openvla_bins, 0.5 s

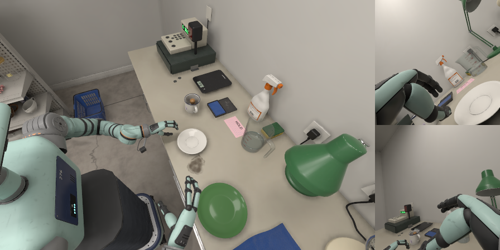R -32 172 427, -33 -48 81, 76 -65 -8, 81, tips 13 -10 103, 18 89 104, 3 90 105. L -67 28 800, 70 25 67, -62 67 40, 30, tips 13 -18 104, 18 -61 105, 4 -60 105. Camera 757, -2 -58 -82

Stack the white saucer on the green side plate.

128 128 128 128 128 128 255 128 128 128 128 128 128 128 128 128 131 165 139 150 145 139 93 128 128 128 128 128 128 128 128 128
